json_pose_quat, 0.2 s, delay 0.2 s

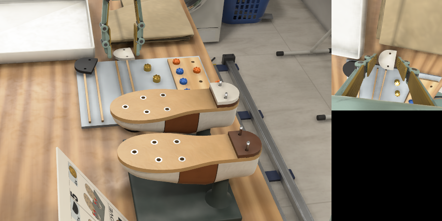R 651 -552 891, -1 13 -99, -100 -6 0, 70. Base. Camera 818 810 1737, -17 -77 -62, -98 18 5
{"arm": {"position": [0.651, -0.552, 0.891], "rotation": [0.043, -0.728, 0.683, 0.046], "gripper": 0.070}, "base": [0.000, 0.000, 0.000]}

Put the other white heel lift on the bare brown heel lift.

{"arm": {"position": [0.651, -0.552, 0.890], "gripper": 0.046}}
